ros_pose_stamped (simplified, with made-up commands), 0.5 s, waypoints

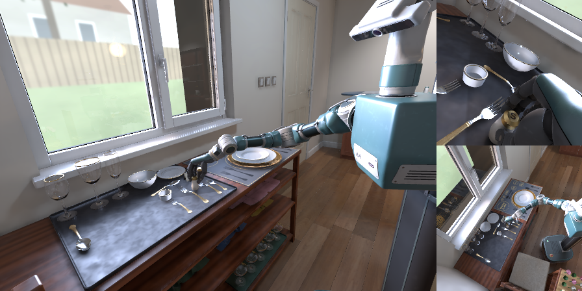R 687 -197 815, 27 24 -93, 96 -9 26, 21, tips 15 27 124, 21 63 126, 4 65 126, -13 59 121, -27 60 109. Base. Camera 391 605 1245, 20 -93 -31, -98 -19 -7
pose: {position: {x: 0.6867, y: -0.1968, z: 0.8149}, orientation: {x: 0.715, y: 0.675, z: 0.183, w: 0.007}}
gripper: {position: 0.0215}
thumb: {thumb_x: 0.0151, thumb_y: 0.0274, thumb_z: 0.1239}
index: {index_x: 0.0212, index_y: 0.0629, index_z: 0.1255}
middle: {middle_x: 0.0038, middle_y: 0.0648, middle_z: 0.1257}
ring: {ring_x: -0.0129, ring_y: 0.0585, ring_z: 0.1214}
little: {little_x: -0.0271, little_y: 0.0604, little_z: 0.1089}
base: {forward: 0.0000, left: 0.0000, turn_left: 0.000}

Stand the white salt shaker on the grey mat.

pose: {position: {x: 0.6869, y: -0.1969, z: 0.8640}, orientation: {x: 0.715, y: 0.675, z: 0.183, w: 0.007}}
gripper: {position: 0.0065}
thumb: {thumb_x: 0.0161, thumb_y: 0.0384, thumb_z: 0.1214}
index: {index_x: 0.0203, index_y: 0.0563, index_z: 0.1235}
middle: {middle_x: 0.0039, middle_y: 0.0616, middle_z: 0.1249}
ring: {ring_x: -0.0129, ring_y: 0.0591, ring_z: 0.1214}
little: {little_x: -0.0270, little_y: 0.0603, little_z: 0.1089}
